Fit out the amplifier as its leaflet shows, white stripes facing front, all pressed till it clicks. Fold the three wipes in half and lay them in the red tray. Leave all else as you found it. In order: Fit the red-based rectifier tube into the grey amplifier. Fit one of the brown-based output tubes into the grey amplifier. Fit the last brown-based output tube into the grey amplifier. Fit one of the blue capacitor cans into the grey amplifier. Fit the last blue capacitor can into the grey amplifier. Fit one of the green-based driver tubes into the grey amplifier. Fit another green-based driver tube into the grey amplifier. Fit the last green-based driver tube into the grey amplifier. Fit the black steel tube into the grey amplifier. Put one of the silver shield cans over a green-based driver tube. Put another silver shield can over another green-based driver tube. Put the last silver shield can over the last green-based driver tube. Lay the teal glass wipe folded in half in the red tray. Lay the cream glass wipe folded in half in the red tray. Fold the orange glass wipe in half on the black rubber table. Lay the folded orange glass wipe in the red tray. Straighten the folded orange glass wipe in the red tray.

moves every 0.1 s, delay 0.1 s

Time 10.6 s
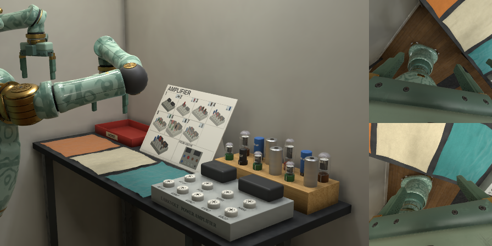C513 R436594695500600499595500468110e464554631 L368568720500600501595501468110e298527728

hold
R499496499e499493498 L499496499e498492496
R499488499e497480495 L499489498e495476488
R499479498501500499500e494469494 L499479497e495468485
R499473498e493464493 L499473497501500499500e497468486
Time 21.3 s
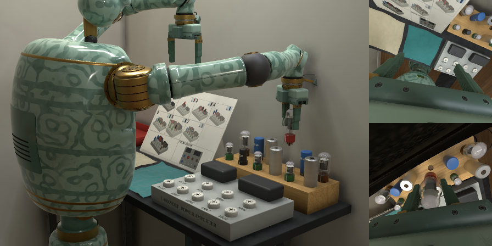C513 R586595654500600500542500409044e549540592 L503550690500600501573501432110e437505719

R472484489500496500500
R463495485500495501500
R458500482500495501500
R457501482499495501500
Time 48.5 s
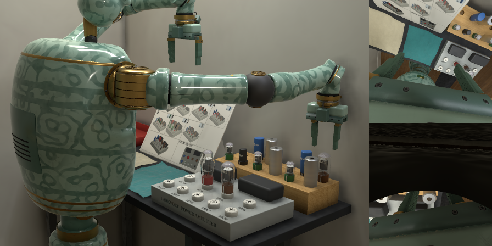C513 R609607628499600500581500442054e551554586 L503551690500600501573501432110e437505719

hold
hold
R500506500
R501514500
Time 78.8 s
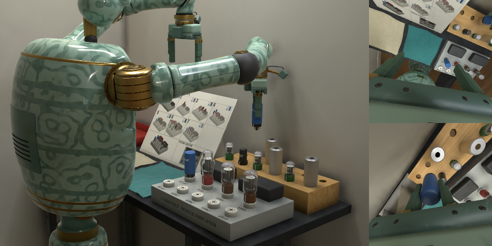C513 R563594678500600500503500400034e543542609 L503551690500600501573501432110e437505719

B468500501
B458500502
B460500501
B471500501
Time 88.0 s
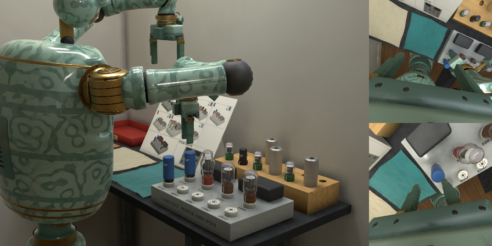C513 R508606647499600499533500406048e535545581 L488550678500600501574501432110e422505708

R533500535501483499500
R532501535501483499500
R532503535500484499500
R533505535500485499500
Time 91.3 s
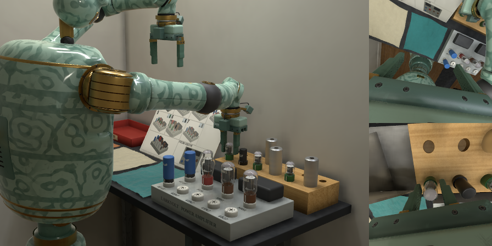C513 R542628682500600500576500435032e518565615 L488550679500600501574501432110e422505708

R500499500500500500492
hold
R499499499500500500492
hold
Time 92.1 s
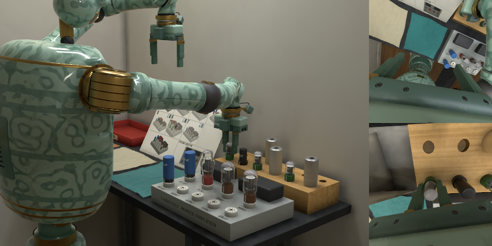C513 R542628682500600500576500435026e518565615 L488550679500600501574501432110e422505708

R499494499
R499487499
R500479499
R499474498
R494470492500499500500
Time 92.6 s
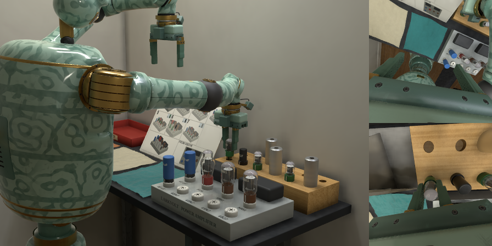C513 R542622682500600500576500435026e520561613 L488550679500600501574501432110e422505708

R489468484500498500500
R485469477500497501500
R483470474500496501500
R481470472499496501500
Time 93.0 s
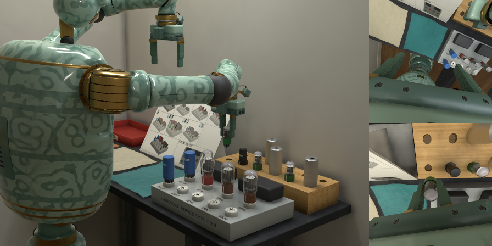C513 R538611677501600501578500437026e526557605 L488550679500600501574501432110e422505708

R480472471499496501500
R480473470499496501500
R481475469499496501500
R481482467499495500500
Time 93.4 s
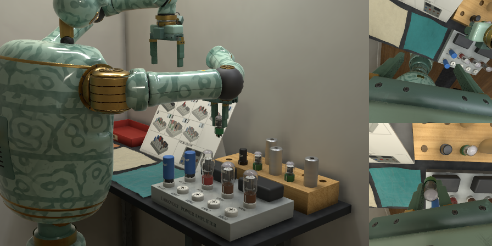C513 R530598663500600501582500442026e533548590 L488550679500600501574501432110e422505708

R479490464499495500500
R479496461499495501500
R479499459499495501500
R479500459499495501500
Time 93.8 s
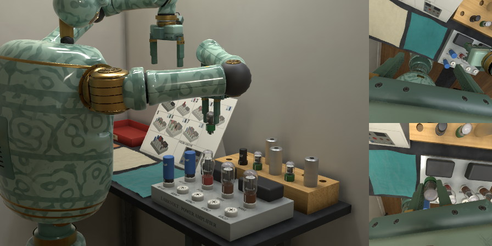C513 R522594648501600501586500448026e536545576 L488551679500600501574500432110e422505708

R480500460499496501500
R480501460499496501500
R480501460499495501500
R480504463500495501500
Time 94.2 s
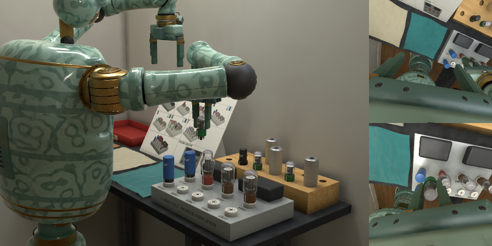C513 R514594632500600500589500454026e537544562 L488550679500600501574500432110e422505708

R482510468500496500500e498509474
R487522478499497500500
R492532487
R495533494
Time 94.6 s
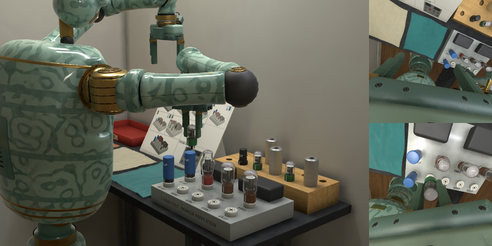C513 R508598621501600501591500458026e536548555 L488550678500600501574501432110e422505708

R496529496
R497522497
R497516498
R499508500
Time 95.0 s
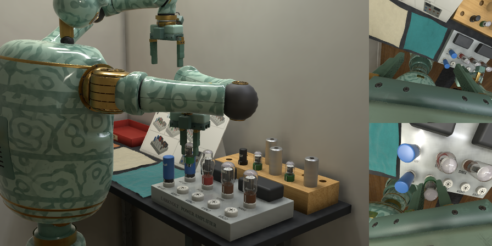C513 R507610619500600500591500459026e536555553 L488550679500600501574501432110e422505708

R499503500
hold
hold
R499501498
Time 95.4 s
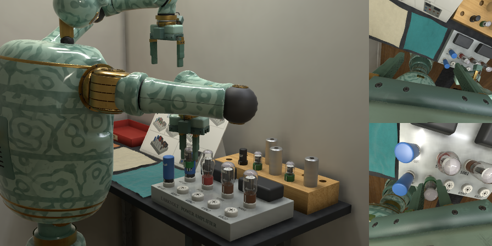C513 R506613618500600500591500459026e536557553 L488550679500600501574501432110e422505708

R497504497
R494507494500501500500
R492509492
R492511491
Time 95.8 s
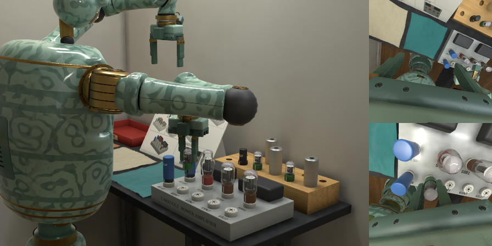C513 R505614617500600500591500458026e536558552 L488550679500600501574501432110e422505708

R492513492
R493515494
R496516496500501500500
R498515498
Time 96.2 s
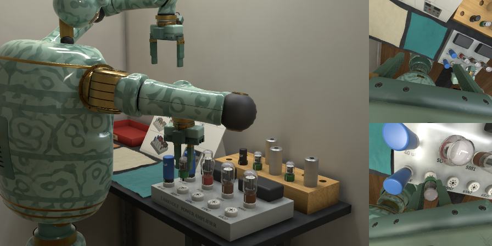C513 R502620614500600500591500458026e535561550 L488550678500600501574501432110e422505708

R499513499
R499510499
R500506500
R500502500
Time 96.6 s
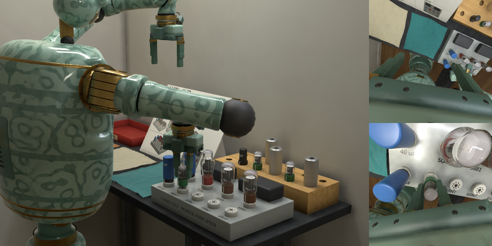C513 R502626613500600500590500457026e534565550 L488550679500600501574501432110e422505708

hold
hold
R500501500
R500503500
R499504500
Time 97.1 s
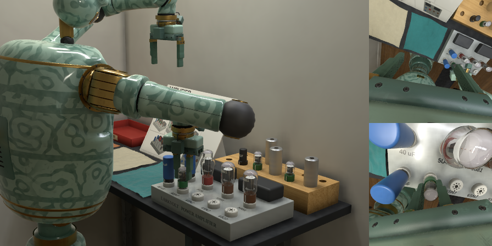C513 R502627614500600500590500457026e534565550 L488550679500600501574501432110e422505708

R499504500
R500505500
R500507499
R500508499
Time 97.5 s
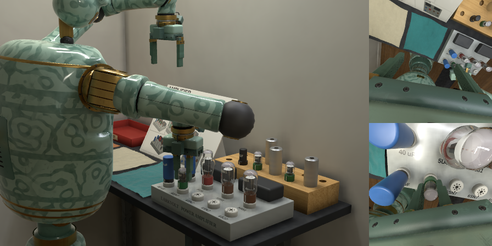C513 R502627614500600500590500457026e534566550 L488550678500600501574501432110e422505708

R500509500
R500511499
R500513499
R500514499
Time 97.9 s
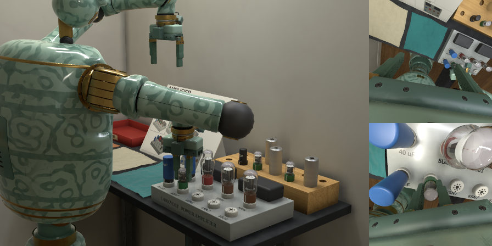C513 R502627614500600500590500457027e534566550 L488550678500600501574500432110e422505708

R500514499
hold
R500513499
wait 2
R500510499
R500506499
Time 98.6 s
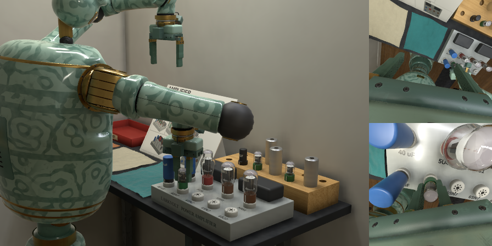C513 R502628614500600500590500457026e534566550 L488550678500600501574500432110e422505708

R500503499
R500499499
R500498499
R500496499
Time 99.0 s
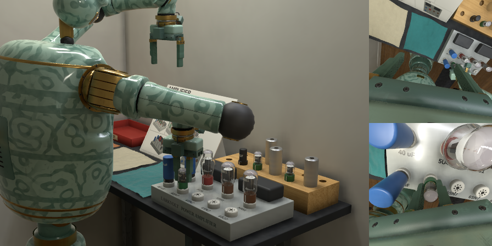C513 R502628614500600500590500457026e534566550 L488551679500600501574501432110e422505708

hold
hold
R500496499500499500516
hold
hold
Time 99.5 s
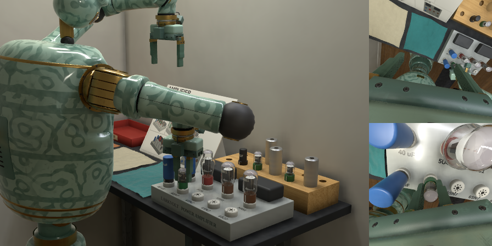C513 R502628614500600500590500457040e534566550 L488550679500600501574501432110e422505708

hold
hold
hold
hold
R499491500
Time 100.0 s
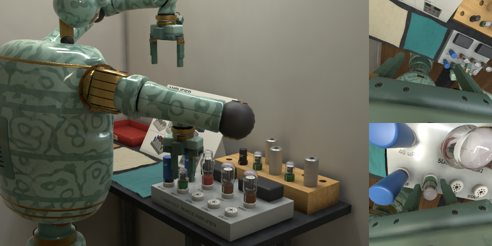C513 R502627613500600500591500458042e534566549 L488550679500600501574501432110e422505708

R499481500
R500470500
R500462500
R502458502
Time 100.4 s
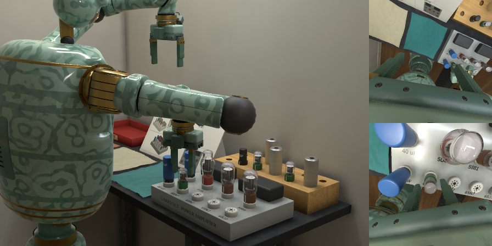C513 R502620613500600500591500458042e535561550 L488550679500600501574501432110e422505708

R507461505499501500500
R519472513499503500500e502486507
R530486520500504501500
R538496525500505501500
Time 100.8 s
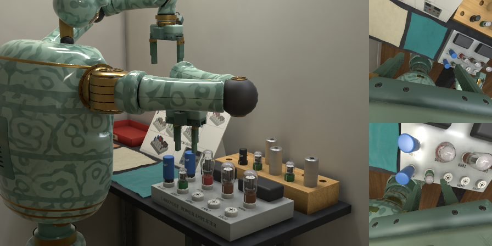C513 R507604617500600500589500455042e536552552 L488550678500600501574501432110e422505708

R541499526500505500500
R542500527500505499500
R542500527501505499500
R542500527501505499500
